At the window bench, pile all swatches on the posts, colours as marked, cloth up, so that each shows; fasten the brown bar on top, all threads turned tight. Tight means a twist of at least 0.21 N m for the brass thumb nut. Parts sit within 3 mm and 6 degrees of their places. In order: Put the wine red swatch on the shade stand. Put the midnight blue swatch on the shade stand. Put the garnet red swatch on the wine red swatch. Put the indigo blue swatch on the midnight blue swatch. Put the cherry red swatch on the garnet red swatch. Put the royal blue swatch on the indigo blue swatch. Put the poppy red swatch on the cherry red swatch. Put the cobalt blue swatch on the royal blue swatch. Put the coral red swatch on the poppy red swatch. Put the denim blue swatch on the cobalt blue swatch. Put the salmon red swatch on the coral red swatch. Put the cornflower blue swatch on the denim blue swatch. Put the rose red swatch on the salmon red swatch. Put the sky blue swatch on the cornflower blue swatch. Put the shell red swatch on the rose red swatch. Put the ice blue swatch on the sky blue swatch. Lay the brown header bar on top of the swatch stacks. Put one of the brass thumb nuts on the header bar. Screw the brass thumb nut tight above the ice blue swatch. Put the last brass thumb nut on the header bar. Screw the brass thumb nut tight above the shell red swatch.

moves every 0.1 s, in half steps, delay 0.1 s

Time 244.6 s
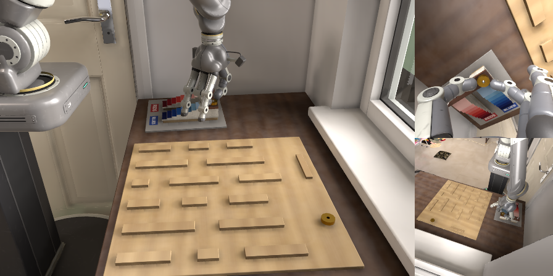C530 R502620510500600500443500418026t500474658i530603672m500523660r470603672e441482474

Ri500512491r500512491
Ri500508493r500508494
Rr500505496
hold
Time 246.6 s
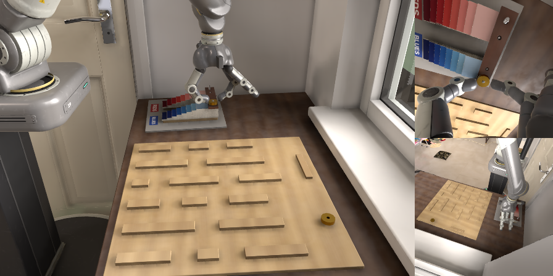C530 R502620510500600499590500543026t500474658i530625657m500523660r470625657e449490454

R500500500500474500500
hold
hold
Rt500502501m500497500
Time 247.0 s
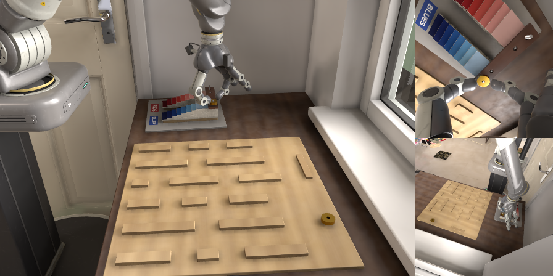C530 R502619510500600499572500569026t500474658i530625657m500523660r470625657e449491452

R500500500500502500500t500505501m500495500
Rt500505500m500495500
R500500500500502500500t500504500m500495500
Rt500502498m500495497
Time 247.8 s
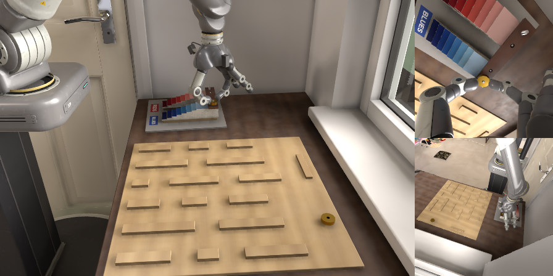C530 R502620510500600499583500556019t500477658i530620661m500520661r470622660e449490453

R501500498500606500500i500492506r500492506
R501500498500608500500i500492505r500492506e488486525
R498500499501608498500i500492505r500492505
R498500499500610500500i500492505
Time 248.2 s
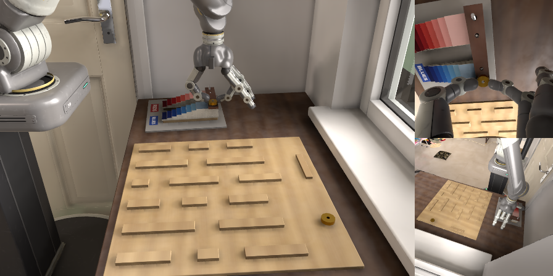C530 R503620510499600499598501480019t500477659i530611668m500519661r470612667e447487459

R498500499500608500500i500492505e489488526
R498500499500582500500i500492504r500495503
R496500498500554500500i500493504m500475484r500493504
R498500499498540499500i500494503r500494503
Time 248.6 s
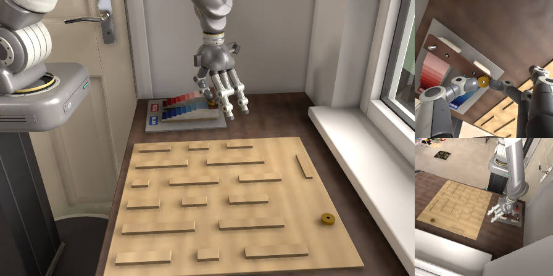C530 R503620510499600500563501422019t500477659i530602673m500519661r470606671e445485464

R499500502498538499500
R499500502500538500500r500498501
R497500501500540500500r500497501
R497500501500564500500
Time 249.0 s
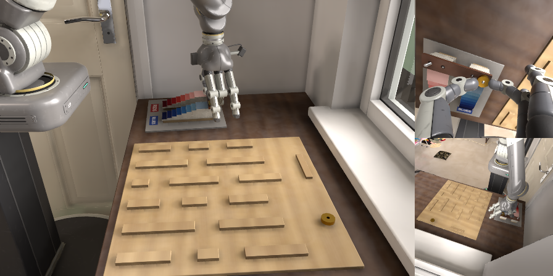C530 R503619509499600500532500405019t500477659i530595676m500519661r470599675e444484467

R497500501500590500500e492492521
R500500500500580500500r500498501
R499500502500554500500
R499500502500540500500
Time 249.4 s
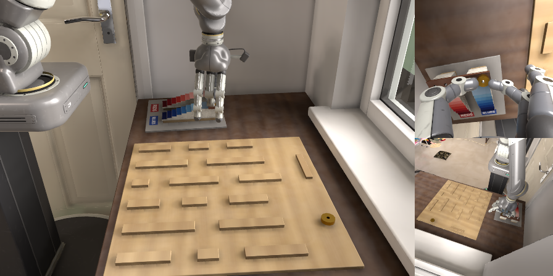C530 R502619509499600500479500402019t500477659i530595676m500519661r470596676e442482471

R499500502498538499500
R500500500500496500500
hold
hold
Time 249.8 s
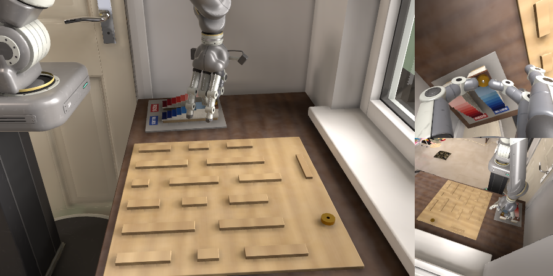C530 R502619509499600500463500407019t500477659i530595676m500519661r470594677e441482473

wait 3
Rt500514492m500478487
Rt500506497m500490495
Rt500499500m500501500
Rt500498500m500502500
R500500500500500500500t500496500m500504500
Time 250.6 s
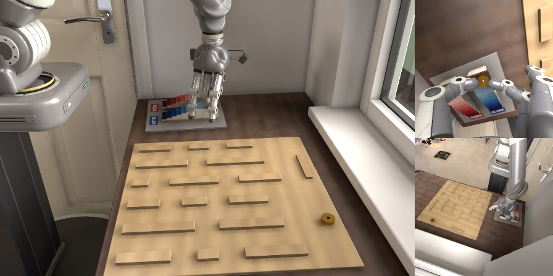C530 R502619509499600501466500406020t500477659i530595676m500519661r470594677e441482472

R500500500t500496500i500502499m500505500r500502499
Rt500498499i500515492m500503499r500516491
Rt500500499i500517491m500501499r500523487
Rt500501499i500516490r500522486
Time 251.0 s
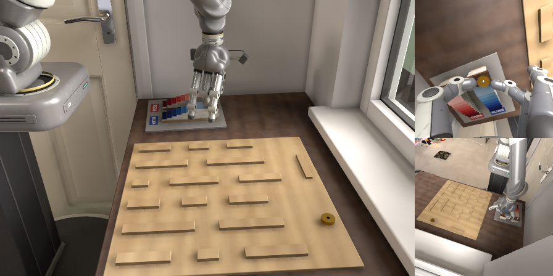C530 R502620509499600501466500406027t500473659i530599674m500524661r470599674e441482472

Ri500514490r500514490
Rt500501500i500512491
Ri500509493r500505496
Rr500503497
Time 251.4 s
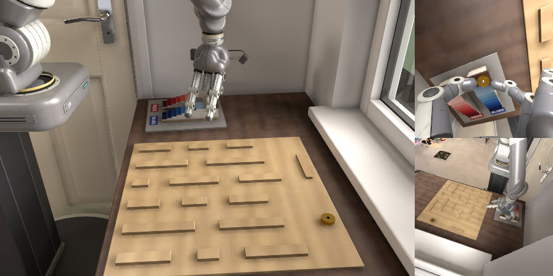C530 R502620509499600501466500406026t500474658i530622660m500524660r470622660e442482472

Ri500502498r500502498
Rr500503497
Ri500501499
hold
R500500500500496500500
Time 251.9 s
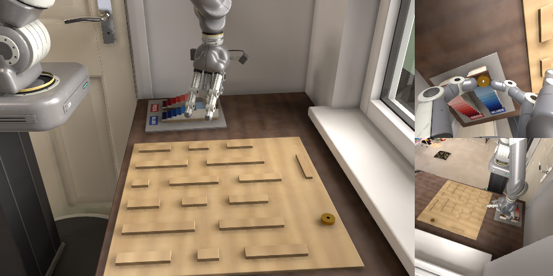C530 R502620509499600501466500406026t500474658i530624657m500524660r470622660e441482472

R500500500500462500500
R502500501500420500500
R503500499500396500500e513510469
R501500498500390500500
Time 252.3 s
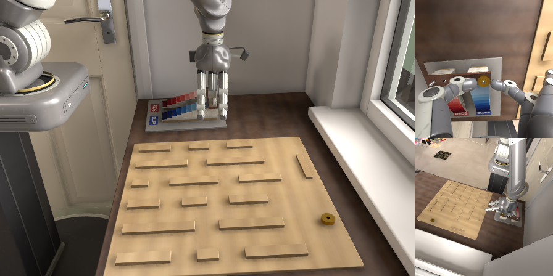C530 R502619510499600500506500400026t500474658i530625657m500524660r470622659e442483471

R500500500500392500500
R499500502500396500500
R500500500500428500500e512510477
R501500498
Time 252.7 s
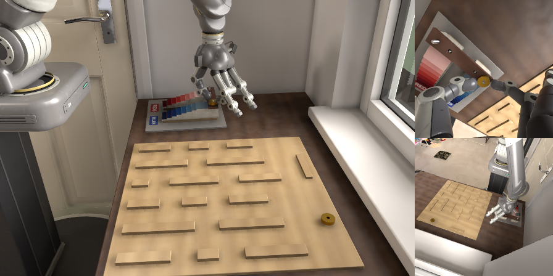C530 R502620510500600499576500435026t500474658i530625657m500524660r470622659e445485464

R500500500500496500500
hold
R500500500t500502500m500497500r500503497
Rt500505500m500495500
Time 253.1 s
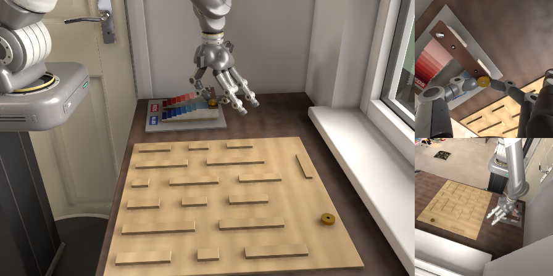C530 R502620510500600499579500439026t500475658i530625657m500523660r470622659e446485463

R500500500500502500500m500495500
Rt500499500m500495500r500503497
R501500498500502500500t500500499m500498499
Rt500506496i500496504m500489494r500501499
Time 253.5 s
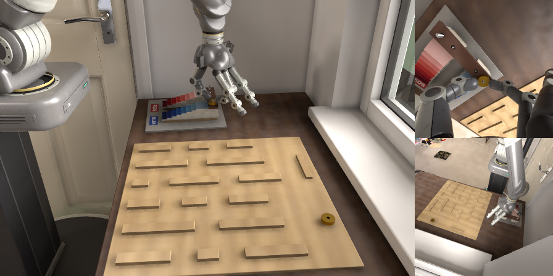C530 R503619510500600499579500438020t500476659i530625657m500519661r470621660e446485463

R500500500500502500500t500513493i500493506m500481489r500497502
R500500500500514500500t500516491i500493506m500477485r500494505
R500500500500528500500i500492506r500493505
R500500500500534500500t500517491i500492506m500475485r500495503
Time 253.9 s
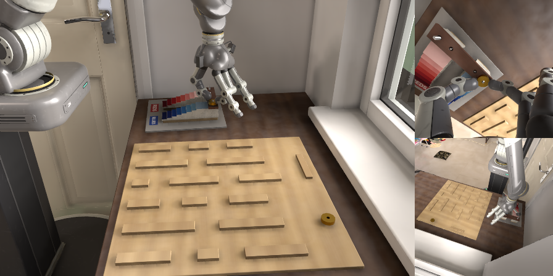C530 R503620510499600499574500432019t500477658i530618663m500519660r470614666e445485463

R500500500500536500500i500492506r500496503
R500500500500486500500i500492505r500493505
Ri500492505r500493504
Rr500499501
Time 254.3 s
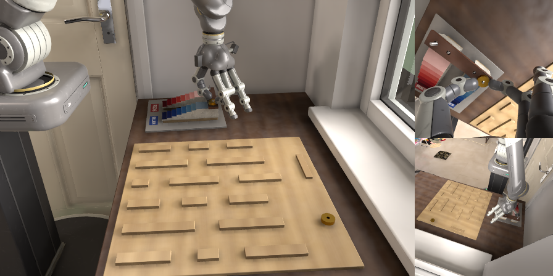C530 R503619510499600499571500430019t500477659i530607670m500519660r470608671e445485464

Ri500494503r500501499
Rr500498501
Rt500509495i500499500m500487493r500498501
Rt500500499i500504498m500499500
Rt500498500m500501500r500501500
Rt500497500m500503500
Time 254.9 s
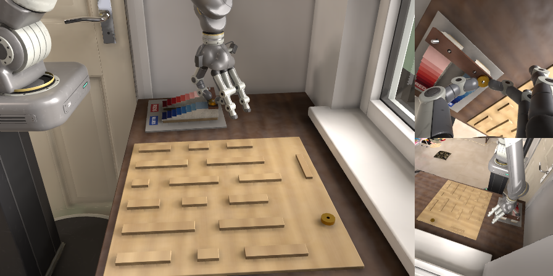C530 R503619510499600499571500430019t500476659i530602673m500519661r470604672e445485464

Rt500496500m500504500
Rt500498500i500509494m500504500r500506495
Ri500514490m500502500
Rt500501500i500514490r500514489
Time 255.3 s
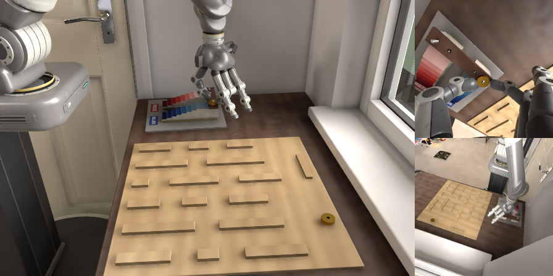C530 R503620510499600499571500430026t500473658i530610669m500523661r470607671e445485464

Ri500511492
Ri500506495r500512491
Ri500503497
Ri500503497
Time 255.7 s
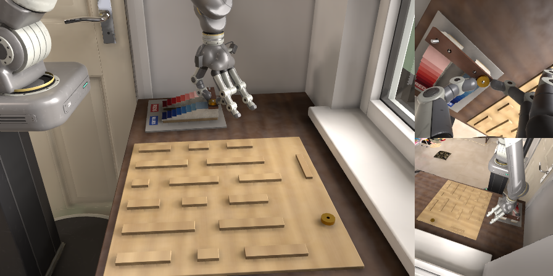C530 R503620510499600499571500430026t500474658i530622659m500523661r470615665e445485464

Ri500505496r500505496
Rr500505496
Ri500503498r500505496
hold
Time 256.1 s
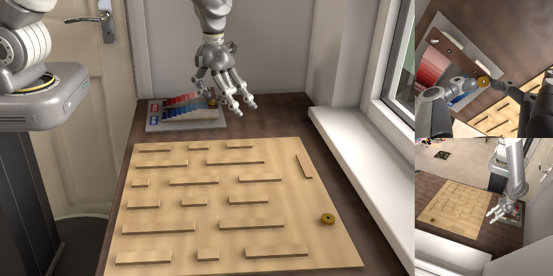C530 R503620510499600499571500430026t500474658i530625657m500523661r470622659e445485464

hold
Rt500505500m500494500
R498500499500502500500
Rt500505499m500494499
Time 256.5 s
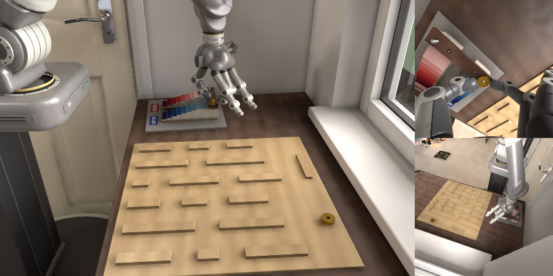C530 R503620510499600499571500430021t500476658i530624658m500520661r470625657e445485464

Rt500500499m500499499
R500502500500502500500t500505496i500499500m500490494r500497503
R500500500500510500500t500511493i500496503m500481489r500493506
R498500499500546500500t500515492i500493506m500475485r500493506
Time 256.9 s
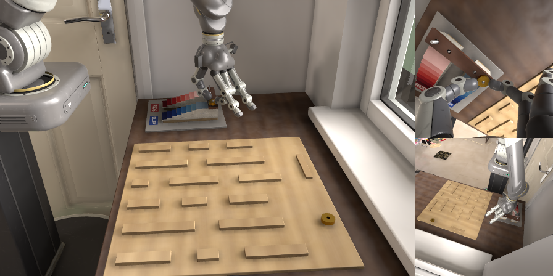C530 R502620510499600499570500428020t500477658i530621660m500519660r470623658e445485464

R498500499500584500500i500493505r500492506e492492521
R498500499500604500500t500516491i500495504m500474485r500492506
R497500501500610500500i500495503r500492506
R497500501498612499500i500494504r500492505e488492528
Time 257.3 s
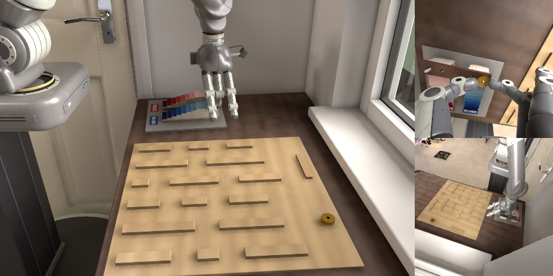C530 R502620509499600500514500401019t500477659i530612667m500519661r470613666e444483468

R499500502498604499500r500492505
R500500500500564500500i500494504r500494504
Rr500493504
hold
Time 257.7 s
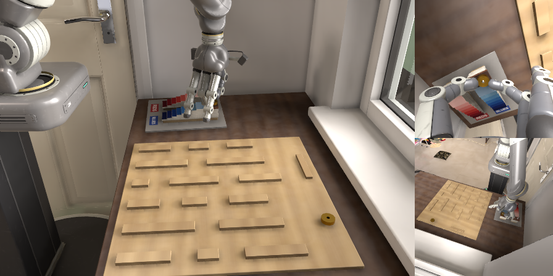C530 R502620509499600500456500410019t500477659i530605672m500519661r470605672e441482473

Ri500499500r500498501
Rt500512493i500501499m500480489r500499500
Rt500504498i500501499m500493497r500501500
Rt500499500i500501500m500501500
Rt500498500m500502500
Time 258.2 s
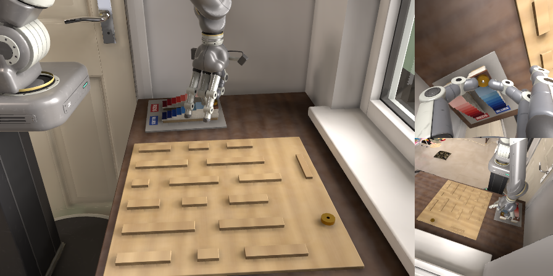C530 R502620509499600500456500410019t500477659i530604672m500519661r470601674e441482473

Rt500496500m500504500
Rm500504500
Rt500498500i500506496r500508494
Rt500500499i500511492r500510493
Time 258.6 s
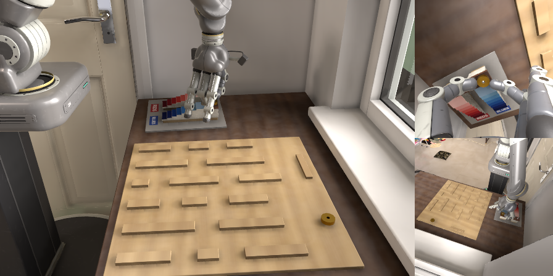C530 R502620509499600500456500410025t500474659i530604673m500522661r470602674e442482473

Rt500501499i500509493m500500499r500512492
Ri500513490r500515489
Rt500501500i500511491r500513490
Ri500508493
